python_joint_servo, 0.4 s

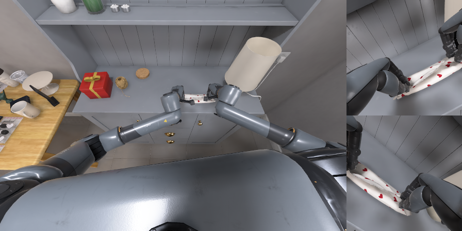R joints -1 62 -33 124 8 -59 68, 504 -278 945, 11 -1 -99, 98 -14 11, 0, tips 16 40 124, 24 51 125, 6 49 126, -13 48 121. L joints 32 19 -67 99 -6 -62 81, 520 -116 942, 14 -27 -95, -97 13 -19, 0, tips 16 -41 124, 24 -50 125, 6 -51 126, -13 -48 121. Torso joints 768. Base. Camera 114 -9 1504, 47 -6 -88, -13 -99 0
right.servo_j([-0.017, 1.079, -0.584, 2.161, 0.132, -1.029, 1.179])
right.gripper.move(0.000)
right.move_thumb(0.016, 0.040, 0.124)
right.move_index(0.024, 0.051, 0.125)
right.move_middle(0.006, 0.049, 0.126)
right.move_ring(-0.013, 0.048, 0.121)
left.servo_j([0.551, 0.339, -1.171, 1.726, -0.108, -1.090, 1.411])
left.gripper.move(0.000)
left.move_thumb(0.016, -0.041, 0.124)
left.move_index(0.024, -0.050, 0.125)
left.move_middle(0.006, -0.051, 0.126)
left.move_ring(-0.013, -0.048, 0.121)
torso.move(0.768)
base.move(0.000, 0.000, 0.000)

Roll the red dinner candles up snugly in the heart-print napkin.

right.servo_j([-0.163, 1.019, -0.587, 2.140, -0.152, -0.918, 1.280])
right.gripper.move(0.001)
right.move_thumb(0.021, 0.073, 0.109)
right.move_index(0.022, 0.032, 0.116)
right.move_middle(0.006, 0.039, 0.120)
right.move_ring(-0.012, 0.049, 0.121)
left.servo_j([0.510, 0.348, -1.220, 1.707, -0.221, -1.051, 1.477])
left.move_thumb(0.021, -0.074, 0.108)
left.move_index(0.022, -0.030, 0.115)
left.move_middle(0.006, -0.038, 0.119)
